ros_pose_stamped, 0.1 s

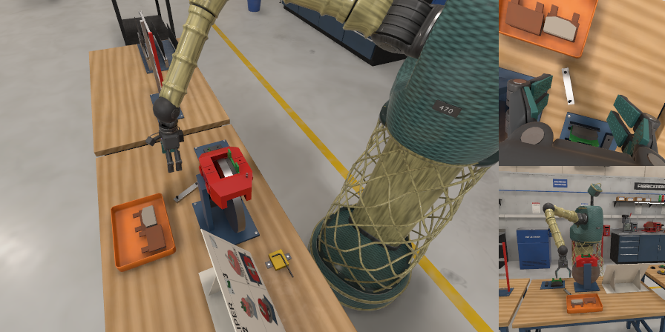R 637 -701 178, 11 -5 -99, -40 -92 0, 101. Base. Camera 986 34 944, -51 -47 -72, -68 73 1
pose: {position: {x: 0.6368, y: -0.7005, z: 0.1782}, orientation: {x: 0.977, y: -0.204, z: 0.060, w: 0.013}}
gripper: {position: 0.1007}
base: {forward: 0.0000, left: 0.0000, turn_left: 0.000}

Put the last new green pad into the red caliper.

pose: {position: {x: 0.5772, y: -0.7046, z: 0.1795}, orientation: {x: 0.978, y: -0.205, z: 0.031, w: 0.007}}
